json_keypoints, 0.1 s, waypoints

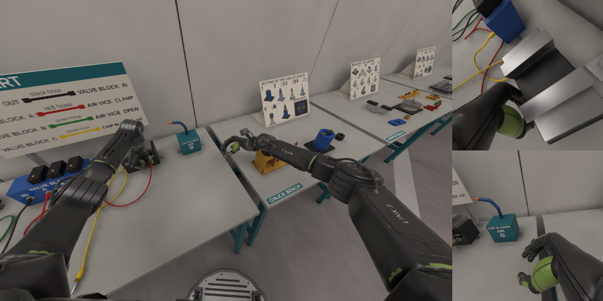R 623 38 104, -18 68 -71, 97 25 0, 28, tips 15 25 124, 24 68 125, 6 68 125, -10 40 66, -22 39 60. L 573 413 52, 21 -37 -90, 47 -77 43, 8, tips 14 -34 124, 24 -57 125, 7 -58 125, -10 -43 56, -22 -42 51. Base. Camera 105 5 628, 71 4 -70, 5 -100 0
{"right": {"points": [644.3, -44.0, 188.9, 599.8, 32.0, 103.9, 645.9, 44.0, 103.9], "thumb": [15.1, 25.4, 124.0], "index": [23.7, 68.1, 125.2], "middle": [6.4, 68.1, 125.0], "ring": [-9.5, 40.3, 66.0], "little": [-21.5, 38.8, 59.7]}, "left": {"points": [548.5, 457.9, 160.3, 580.0, 402.2, 57.8, 566.8, 424.0, 45.8], "thumb": [14.5, -34.3, 123.9], "index": [23.8, -57.2, 125.3], "middle": [6.6, -57.8, 124.9], "ring": [-10.2, -42.9, 55.9], "little": [-22.3, -42.0, 51.1]}, "base": [0.0, 0.0, 0.000]}

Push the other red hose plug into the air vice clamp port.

{"right": {"points": [644.7, -43.1, 188.5, 599.6, 32.7, 103.6, 646.7, 45.0, 103.5], "thumb": [14.8, 24.4, 123.9], "index": [23.6, 68.3, 125.0], "middle": [6.0, 69.0, 125.0], "ring": [-9.5, 40.4, 65.3], "little": [-21.4, 38.8, 59.5]}, "left": {"points": [553.5, 460.3, 160.5, 583.4, 407.3, 56.6, 574.2, 422.8, 47.9], "thumb": [18.9, -61.4, 112.4], "index": [20.9, -45.3, 120.0], "middle": [5.4, -44.7, 118.3], "ring": [-10.6, -42.4, 55.7], "little": [-21.7, -41.5, 51.0]}, "base": [0.2, 0.0, 0.000]}
